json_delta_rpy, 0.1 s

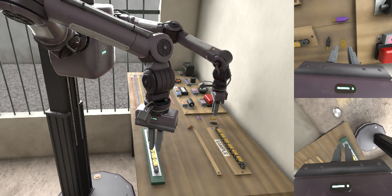R 424 -339 192, 0 0 -100, -100 9 0, 10. L 633 203 47, 0 0 -100, -12 99 0, 28. Base. Camera 514 -845 596, -21 88 -44, 97 24 2

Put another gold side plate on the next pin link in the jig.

{}
